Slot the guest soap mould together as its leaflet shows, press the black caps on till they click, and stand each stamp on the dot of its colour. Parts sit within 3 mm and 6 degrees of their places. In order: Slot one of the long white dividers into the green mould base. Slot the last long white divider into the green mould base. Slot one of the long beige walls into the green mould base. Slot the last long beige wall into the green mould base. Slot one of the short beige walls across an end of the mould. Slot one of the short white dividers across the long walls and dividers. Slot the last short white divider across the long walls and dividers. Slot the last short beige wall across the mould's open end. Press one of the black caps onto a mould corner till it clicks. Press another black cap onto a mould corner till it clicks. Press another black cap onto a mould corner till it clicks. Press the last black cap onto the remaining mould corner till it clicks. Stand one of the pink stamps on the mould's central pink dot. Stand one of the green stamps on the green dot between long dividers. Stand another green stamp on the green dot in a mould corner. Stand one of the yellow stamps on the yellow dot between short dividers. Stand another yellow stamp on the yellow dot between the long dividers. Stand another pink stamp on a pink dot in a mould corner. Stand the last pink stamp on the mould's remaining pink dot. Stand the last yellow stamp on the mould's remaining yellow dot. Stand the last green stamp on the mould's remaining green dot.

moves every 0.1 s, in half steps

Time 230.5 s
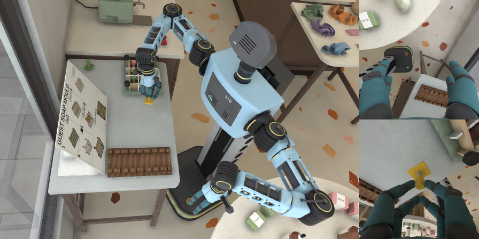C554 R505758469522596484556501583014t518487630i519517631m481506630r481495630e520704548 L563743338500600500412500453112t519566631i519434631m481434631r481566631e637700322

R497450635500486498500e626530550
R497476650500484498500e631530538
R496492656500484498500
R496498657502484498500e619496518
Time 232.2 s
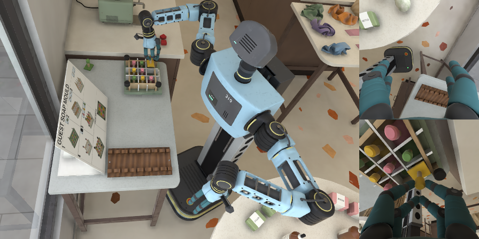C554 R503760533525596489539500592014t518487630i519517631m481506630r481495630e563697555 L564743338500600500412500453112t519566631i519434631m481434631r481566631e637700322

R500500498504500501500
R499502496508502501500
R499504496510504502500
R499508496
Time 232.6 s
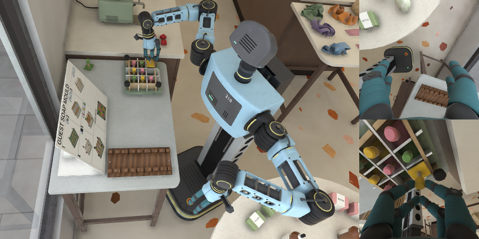C554 R502761533525597492541497591014t518487630i519517631m481506630r481495630e562697556 L564743338500600500412500453112t519566631i519434631m481434631r481566631e637700322

R500510498
R502512500
R502512500
R502512500
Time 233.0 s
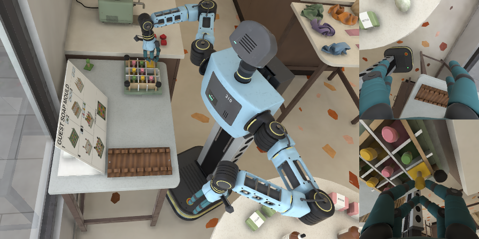C554 R502763533525597493541496591014t518487630i519517631m481506630r481495630e561697556 L564743338500600500412500453112t519566631i519434631m481434631r481566631e637700322

R502512500
R502514500
R502514500
R500514500
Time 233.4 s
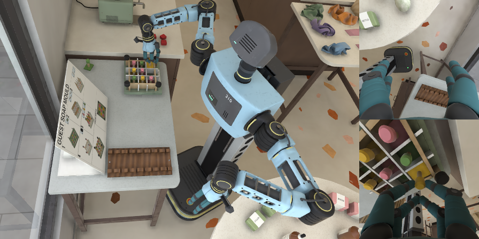C554 R502765533525597493541496591014t518487630i519517631m481506630r481495630e561697556 L564743338500600500412500453112t519566631i519434631m481434631r481566631e637700322

R500514500
R500514500
R502514500
R502514500
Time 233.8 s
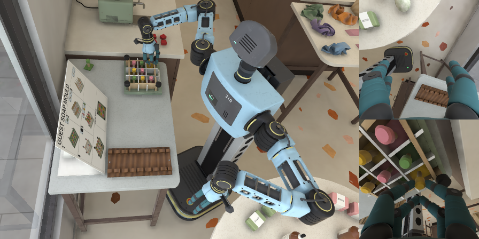C554 R502768533525597493541496591014t518487630i519517631m481506630r481495630e560697556 L564743338500600500412500453112t519566631i519434631m481434631r481566631e637700322

R502514500
R502512500
R502512500e500508500
R502514500
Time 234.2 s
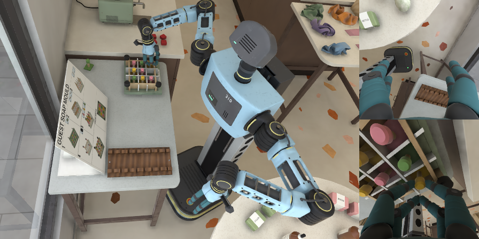C554 R502770533525597493541496591014t518487630i519517631m481506630r481495630e560697556 L564743338500600500412500453112t519566631i519434631m481434631r481566631e637700322

R502512500
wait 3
Rt500506498i500490496m500491496r500508496
R500500500t500500501i500500501m500499500r500499500
Rt500498500i500502500m500502500r500498500
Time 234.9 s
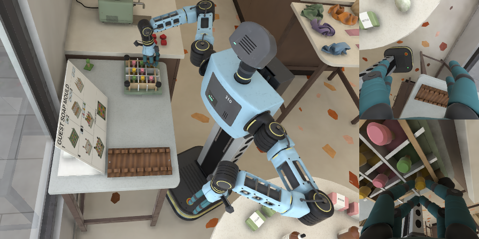C554 R502771533525597493541496591015t518486630i519518631m481506630r481494630e560698556 L564743338500600500412500453112t519566631i519434631m481434631r481566631e637701322

Rt500496500i500504500m500504500r500496500
R502500500t500493499i500506499m500512500r500489500
Rt500493500i500506499m500512500r500488500
Rt500497501i500502500m500510501r500490501
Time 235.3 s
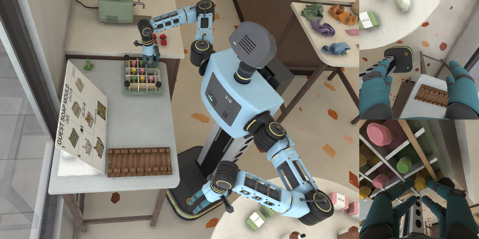C554 R502771533525597493541496591027t518480630i519523631m481515630r481486630e560698556 L563743338500600500412500453112t519566631i519434631m481434631r481566631e637701322

Ri500497501
R500486500t500499501i500498501m500505501r500495501
R498464500t500498500i500499500
R484446499500512500500r500497500
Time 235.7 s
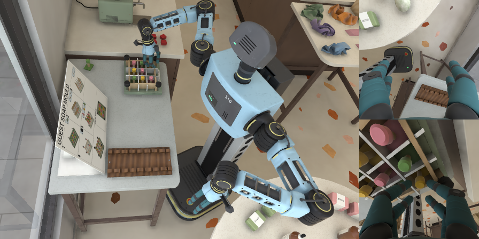C554 R502769533525597493541496591027t518478631i519522631m481521631r481479631e560698556 L563743338500600500412500453112t519566631i519434631m481434631r481566631e637701322

R460440499498532500500m500501500
R437450500498554500500e459508503
R423466499498572500500e451514504
R419482499498584500500e451512502 Le500496500
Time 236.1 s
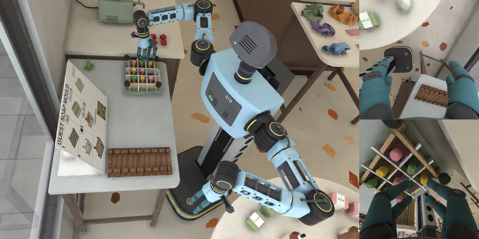C554 R493761532522597487562497579029t518477631i519522631m481522631r481478631e555698556 L564743338500600500412500453112t519566631i519434631m481434631r481566631e637700322

R421492499500588500500e457510501
R425496498500590502500 Le498508498
R427496498500592502500e470502497
R430500496500592502500e474500498 Le498506500
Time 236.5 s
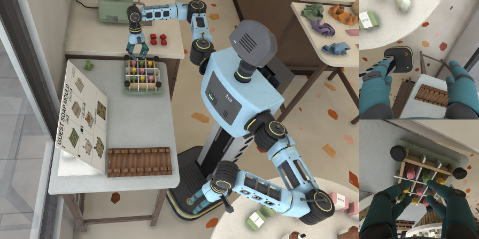C554 R480760532513596477592497539029t518477631i519522631m481522631r481478631e548700556 L563743338500600500412500453112t519566631i519434631m481434631r481566631e637700322

R432498497500592502500e474500498
R432498497500592502500
R433500499500592502500
R435500499499592504500
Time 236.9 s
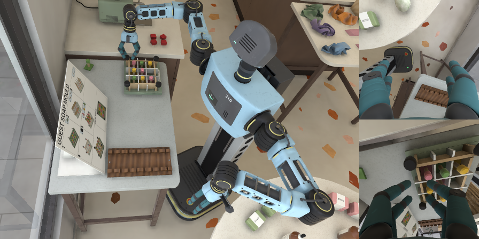C554 R468760531500596473599497488029t518477631i519522631m481522631r481477631e544700556 L563743338500600500412500453112t519566631i519434631m481434631r481566631e637700322

R436498497501592504500
R436498495501592504500e478498496
R436498495502592502500e474502496
R436498497500592502500
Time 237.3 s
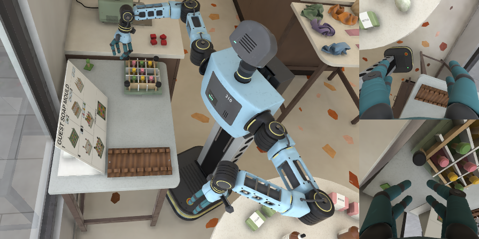C554 R457760531486597478580498440029t518477631i519522631m481522631r481477631e540699555 L563743338500600500412500453112t519566631i519434631m481434631r481566631e637700322

R434500497500590502500
R434500495501590504500
R432498495501592504500
R432498495502592502500
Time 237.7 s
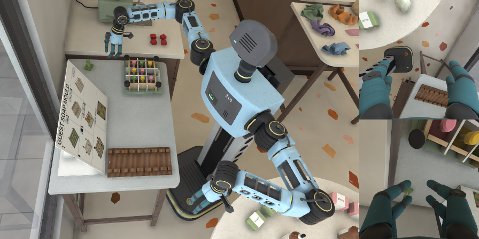C554 R446760531476596488540498408029t518477631i519522631m481522631r481477631e533699553 L563743338500600500412500453112t519566631i519434631m481434631r481566631e637700322

R430498494502592502500
R430498494502590502500
R428498494504590503500
R424500493502590502500
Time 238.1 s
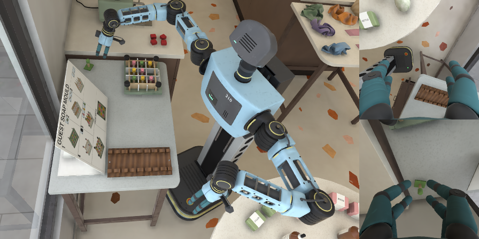C554 R434760530474596502490499401029t518477631i519522631m481522631r481477631e522700549 L563743338500600500412500453112t519566631i519434631m481434631r481566631e637700322

R420504493504592503500
R422510495504588503500
R428514494504578501500
R444522497502560502500
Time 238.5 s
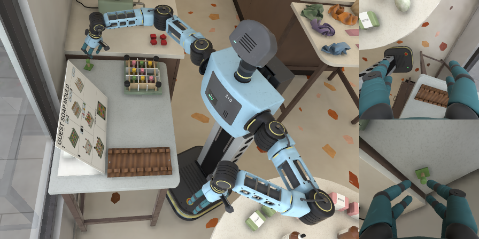C554 R421761530478596515444500417029t518477631i519522631m481522631r481477631e508703539 L563743338500600500412500453112t519566631i519434631m481434631r481566631e638700322

R462530498502536502500
R480530499
R494520501
hold
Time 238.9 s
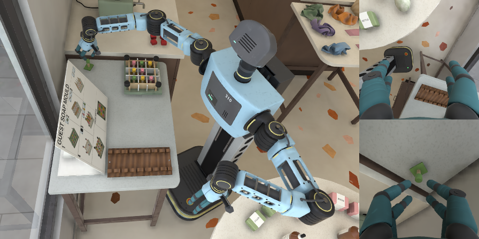C554 R415766529480596519431500427029t518477631i519522631m481522631r481477631e502706533 L563743338500600500412500453112t519566631i519434631m481434631r481566631e638700322

hold
hold
R497512506
R492526511
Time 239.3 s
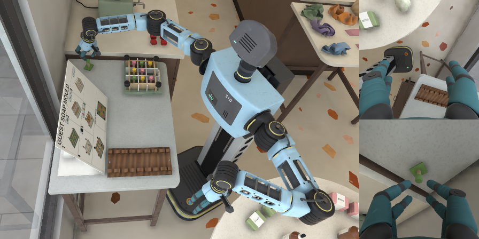C554 R415767530480596519431500427029t518477631i519522631m481522631r481477631e502706533 L563743338500600500412500453112t519566631i519434631m481434631r481566631e638700322

R487536514
R487538514
R490534512
R494526509t500505500i500495500m500494500r500505500
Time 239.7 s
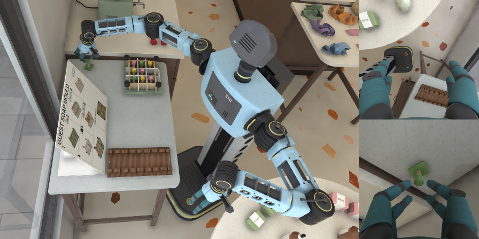C554 R413773532480596519431500427029t518477631i519522631m481522631r481477631e499708530 L563743338500600500412500453112t519566631i519434631m481434631r481566631e638700322

R497518506
R499510504t500505500r500505500
Rt500505500i500495500m500494500r500505500
Rt500505500i500495500m500494500r500505500
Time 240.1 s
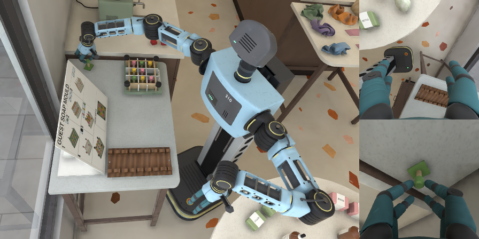C554 R412776533480596519431500427018t518483631i519518631m481516631r481483631e499709529 L563743338500600500412500453112t519566631i519434631m481434631r481566631e638700322

Rt500503500m500494500r500505500
Rt500499500i500501500m500494500r500505500
Rm500494500r500505500
Rm500494500r500505500
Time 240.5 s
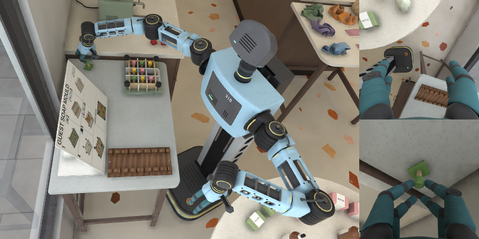C554 R412776533480596519431500427018t518483632i519518631m481509631r481488631e499709529 L563743338500600500412500453112t519566631i519434631m481434631r481566631e638700322

Rm500495500r500505500
Rr500505500
Rt500501500i500499500r500503500
Rt500507498i500491497m500491496r500507497
Rt500512496i500484494m500484492r500514493
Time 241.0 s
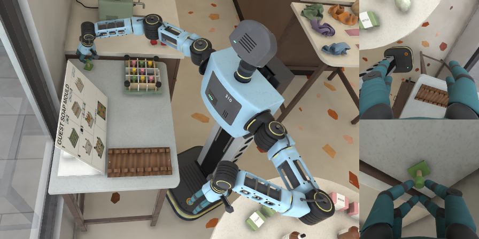C554 R412776533480596519431500427017t518484631i519517631m481506632r481492632e499709529 L563743338500600500412500453112t519566631i519434631m481434631r481566631e638700322

Rt500514494i500479491m500479488r500519489
Rm500481489
Rm500481489
R504488499i500479491
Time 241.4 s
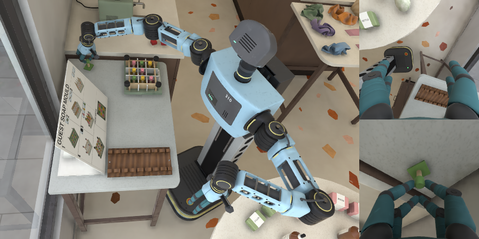C554 R412776533480596519431500427013t518486630i519516631m481504631r481494631e499709529 L563743338500600500412500453112t519566631i519434631m481434631r481566631e638700322

R504468499
R506444499500492500500
R510422500500474500500
R520410499500452500500
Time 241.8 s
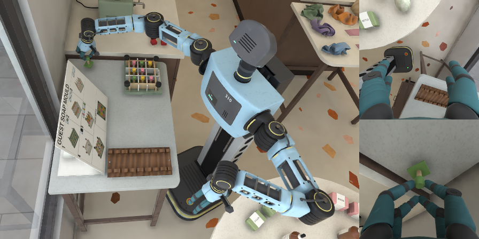C554 R413769533479596518435500424013t518486630i519516631m481504631r481494631e500707531 L563743338500600500412500453112t519566631i519434631m481434631r481566631e638700322

R533406497500432500500
R547414496500420500500
R562426494500414498500
R574444492500414498500e571484559
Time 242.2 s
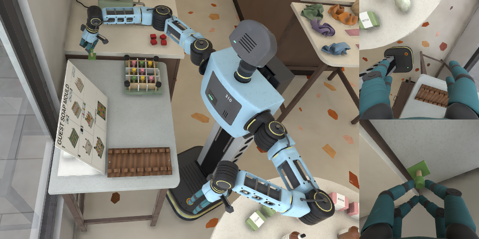C554 R419755532473596509470500405013t518486630i519516631m481504631r481494631e509702540 L563743338500600500412500453112t519566631i519434631m481434631r481566631e638700322

R583462492500412498500e576488555
R587480490500412500500e577492549
R587490490498412498500e572492541
R587496490498412498500e567494534
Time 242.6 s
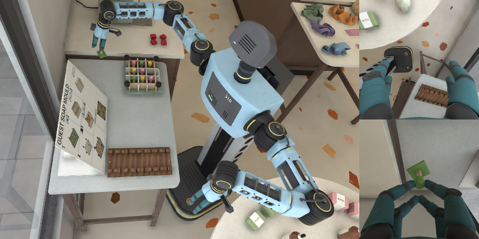C554 R432750530472596496519501402013t518486630i519516631m481504631r481494631e522700549 L563743338500600500412500453112t519566631i519434631m481434631r481566631e637700322

R585498490498412498500e560496526
R583500490498412498500e559502524
R583500490498412498500
R583500490498412498500
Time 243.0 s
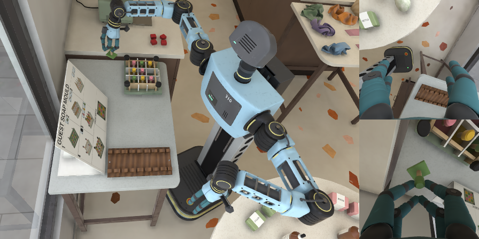C554 R445750528478596483563501422013t518486630i519516631m481504631r481494631e532700553 L563743338500600500412500453112t519566631i519434631m481434631r481566631e637700322

R583502490498412498500
R581500489498412500500
R581500489500412500500
R581498489500410500500
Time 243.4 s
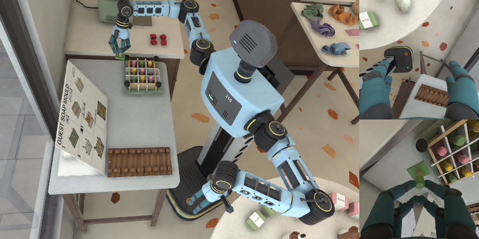C554 R458750526488596475592501461013t518486630i519516631m481504631r481494631e540700555 L563743338500600500412500453112t519566631i519434631m481434631r481566631e637700322

R583498490500410498500e530504505
R583498490498410498500e528508505
R583500488498412498500e530510505
R585500488500412498500
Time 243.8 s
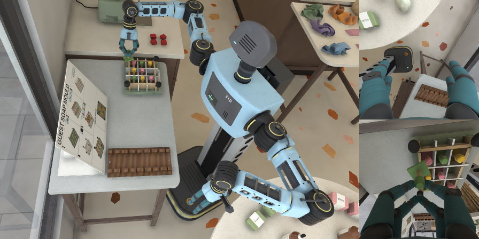C554 R472750524502596473599501510013t518486630i519516631m481504631r481494631e545701556 L563743338500600500412500453112t519566631i519434631m481434631r481566631e637700322

R587500486500412498500
R589500487500412498500
R591500487500412498500e538504502
R593506487500412498500
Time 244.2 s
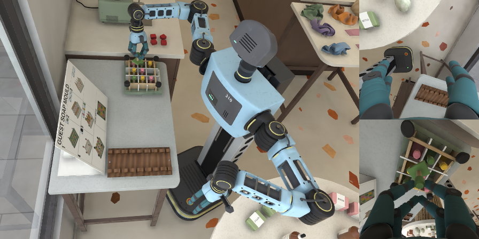C554 R486750522514596478583501556013t518486630i519516631m481504631r481494631e551700556 L563743338500600500412500453112t519566631i519434631m481434631r481566631e637700322

R596512486500412498500
R589524487498420498500
R575538488498434498500
R554548493498452498500e525502498
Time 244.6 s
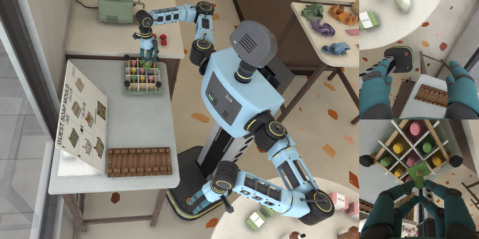C554 R500753520523596487550500587013t518486630i519516631m481504631r481494631e559700556 L564743338500600500412500453112t519566631i519434631m481434631r481566631e637700322

R531548497e509504497
R514538498500488498500
Rt500511496
hold
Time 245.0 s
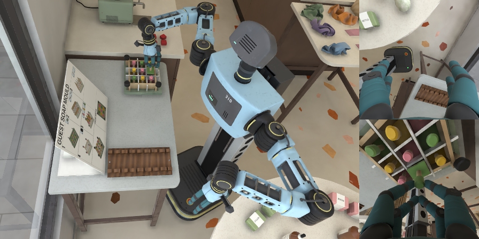C554 R504760519525596489539500592013t518486630i519516631m481504631r481494631e560701556 L563743338500600500412500453112t519566631i519434631m481434631r481566631e637700322

hold
hold
hold
R502500500502496500500
R502502498506492501500
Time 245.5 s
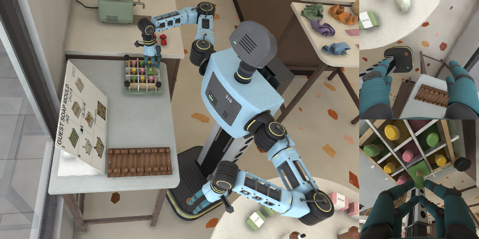C554 R504760519525596490539500592013t518486630i519516631m481504631r481494631e560701556 L564743338500600500412500453112t519566631i519434631m481434631r481566631e637700322

R504504499506490501500
R504508499506492501500
R504510499
R502510500
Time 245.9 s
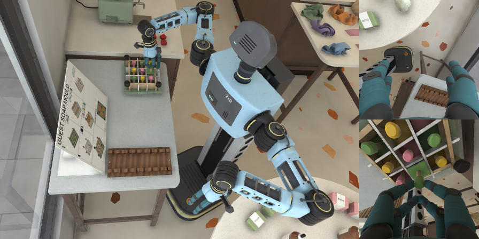C554 R505762519526596494534497594013t518486630i519516631m481504631r481494631e559700556 L564743338500600500412500453112t519566631i519434631m481434631r481566631e637700322

R502510500
R500512500
R502514500
R502514500
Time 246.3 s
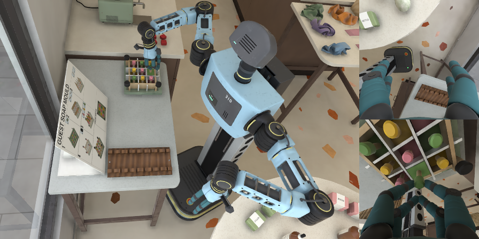C554 R505764519526597494534497594013t518486630i519516631m481504631r481494631e558700556 L564743338500600500412500453112t519566631i519434631m481434631r481566631e637700322

R502514500
R500514500
R502514500
R502514500
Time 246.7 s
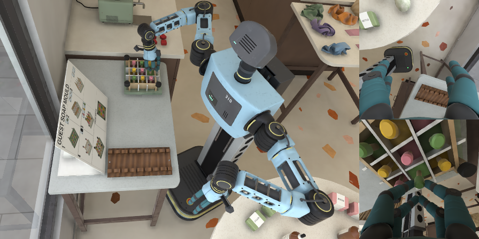C554 R505766519526596494534497594013t518486630i519516631m481504631r481494631e558700556 L564743338500600500412500453112t519566631i519434631m481434631r481566631e637700322

R502514500
R500514500
R502514500
R502514500e498510500
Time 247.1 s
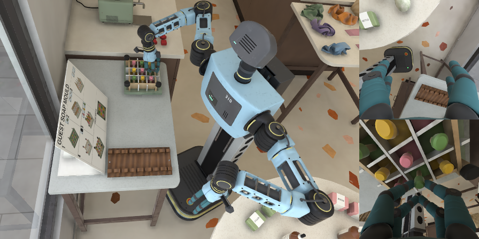C554 R505769519526596494534496594013t518486630i519516631m481504631r481494631e557699556 L564743338500600500412500453112t519566631i519434631m481434631r481566631e637700322

R502512500e500508500
R500512500
R502510502
hold
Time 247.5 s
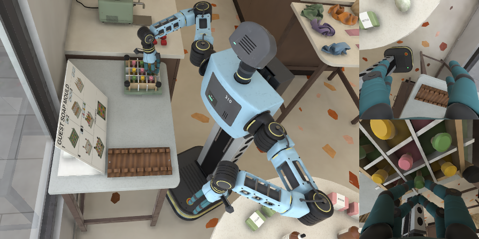C554 R504771519526597494534497594013t518486630i519516631m481504631r481494631e557700556 L564743338500600500412500453112t519566631i519434631m481434631r481566631e637701322

hold
R502502500
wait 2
Rt500506498i500489496m500490495r500509496
R502500500t500499500i500499500m500501500r500501500
Rt500498500i500502500m500502500r500498500
Rt500496500i500504500m500504500r500496500
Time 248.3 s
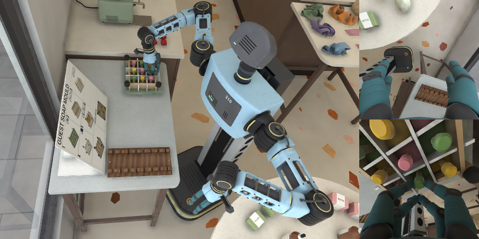C554 R505771519525597494534497594016t518484631i519517631m481506632r481492631e557700556 L564743338500600500412500453112t519566631i519434631m481434631r481566631e637701322

Rt500493500i500507500m500512500r500488500
Rt500492500i500507500m500514500
Rt500497501i500503500r500491500
Rt500501501i500498500r500495500
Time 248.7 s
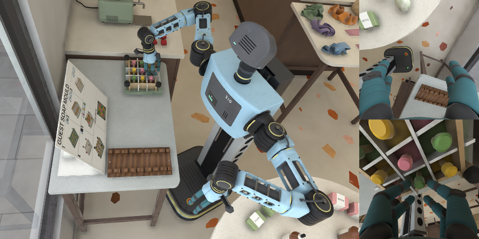C554 R505771519525597494534497594030t518477631i519523631m481518632r481482631e557700556 L564743338500600500412500453112t519566631i519434631m481434631r481566631e637701322

R502488500t500503500i500497500
R500468502
R487446504500500502500t500489500i500511500m500512500r500487500
R466430507499500504500t500476500i500524500m500524500r500476500
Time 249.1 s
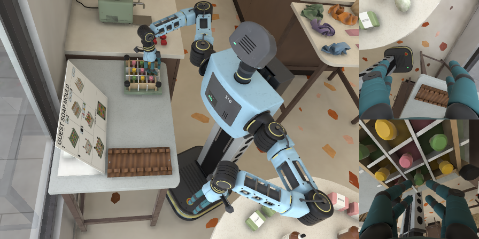C554 R504767519525597494534497594028t518478631i519522631m481522632r481478631e558700556 L563743338500600500412500453112t519566631i519434631m481434631r481566631e637701322

R441422512501500508500t500466500i500534500m500534500r500466500e467504501
R416422516502500514500t500472499i500529499m500529499r500471499e449508500
R399426520503500519500i500519499r500481499e438508498
R391430520505500521500e436506497
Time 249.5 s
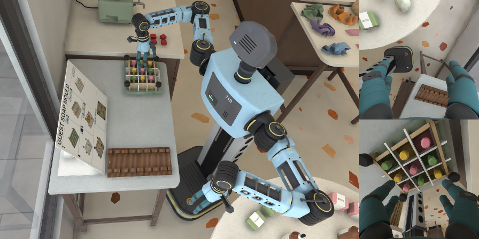C554 R492755522519598495534498594094t518444631i519555631m481555632r481445631e551701556 L564743338500600500412500453112t519566631i519434631m481434631r481566631e637700322

R397440519503500519500t500498500
R408452517503500517500
R429474514502500512500
R452496510
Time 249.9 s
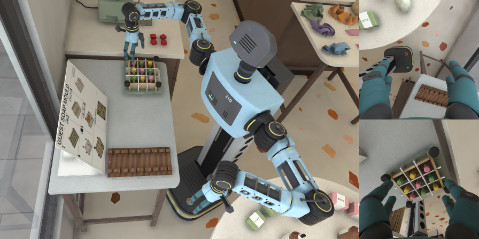C554 R476747525510599496535500594100t518442631i519558631m481558631r481442631e541701555 L563743338500600500412500453112t519566631i519434631m481434631r481566631e637700322

R472510508
hold
R498504502
hold
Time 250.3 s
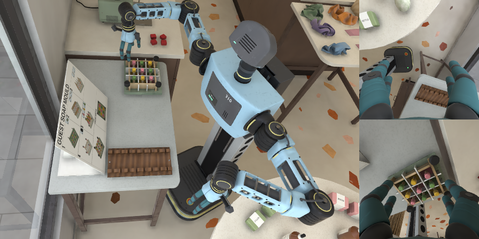C554 R473748526509600497535500594100t518442631i519558631m481558631r481442631e539701555 L563743338500600500412500453112t519566631i519434631m481434631r481566631e637700322

hold
hold
hold
hold
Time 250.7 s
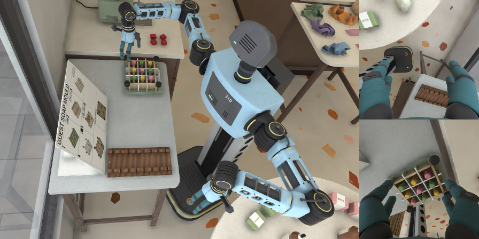C554 R473748526508600497535500594100t518442631i519558631m481558631r481442631e539701555 L563743338500600500412500453112t519566631i519434631m481434631r481566631e637700322

hold
hold
hold
hold
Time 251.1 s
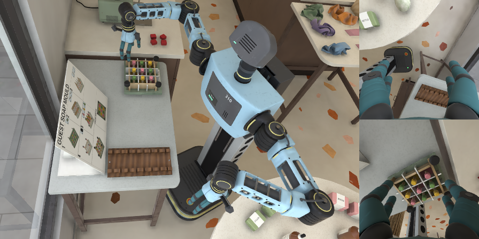C554 R473748526508600497535500594100t518442631i519558631m481558631r481442631e539701555 L563743338500600500412500453112t519566631i519434631m481434631r481566631e637700322

done
